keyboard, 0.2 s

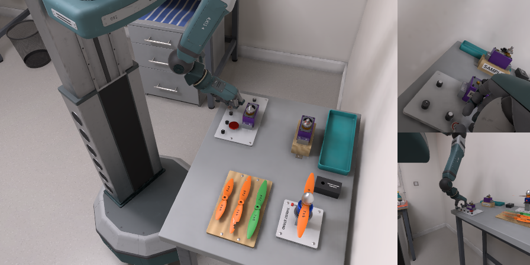R 51 822 848, 17 96 22, 88 -5 -47, 8, tips 18 30 105, 18 62 106, 6 44 73. Base. Camera 844, -5 75 66, 100 6 0

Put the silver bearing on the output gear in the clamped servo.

> d2 f10 w1 z2
